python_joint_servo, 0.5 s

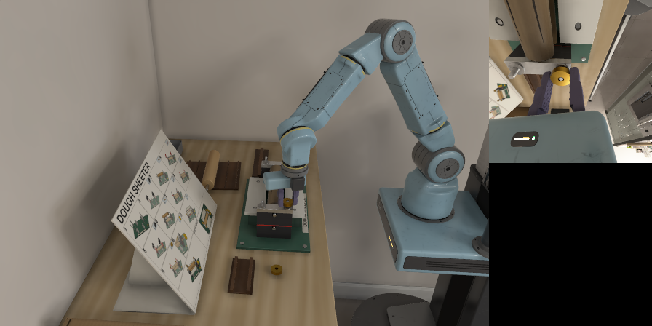R joints -10 26 19 110 -26 54 -85, 481 187 128, 0 -1 -100, -96 -26 0, 27. Torso joints 517. Base. Camera 521 1126 783, 8 -86 -50, -100 -9 -1
arm.servo_j([-0.169, 0.450, 0.327, 1.922, -0.452, 0.939, -1.478])
arm.gripper.move(0.027)
torso.move(0.517)
base.move(0.000, 0.000, 0.000)

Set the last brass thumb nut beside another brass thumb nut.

arm.servo_j([0.046, 0.500, 0.580, 1.904, -0.634, 0.993, -2.448])
arm.gripper.move(0.019)
